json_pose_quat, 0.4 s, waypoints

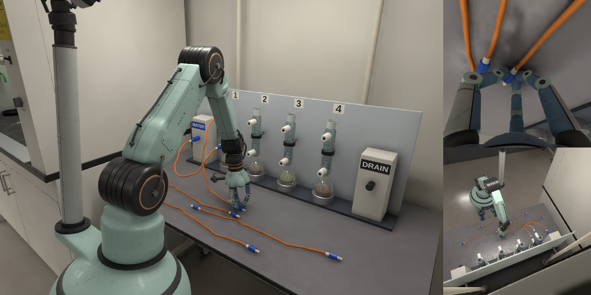R 439 28 17, 1 -14 -99, 100 2 1, 6, tips 0 -24 145, 5 2 146, -5 1 146. Base. Camera -368 -545 629, 72 59 -35, 63 -77 -1
{"arm": {"position": [0.439, 0.028, 0.017], "rotation": [0.054, 0.698, 0.713, -0.045], "gripper": 0.006, "thumb": [0.000, -0.024, 0.145], "index": [0.005, 0.002, 0.146], "middle": [-0.005, 0.001, 0.146]}, "base": [0.000, 0.000, 0.000]}

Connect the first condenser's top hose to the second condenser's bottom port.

{"arm": {"position": [0.447, 0.038, 0.047], "rotation": [0.051, 0.680, 0.730, -0.051], "gripper": 0.046, "thumb": [0.000, 0.010, 0.123], "index": [-0.035, -0.021, 0.099], "middle": [0.036, -0.021, 0.098]}}
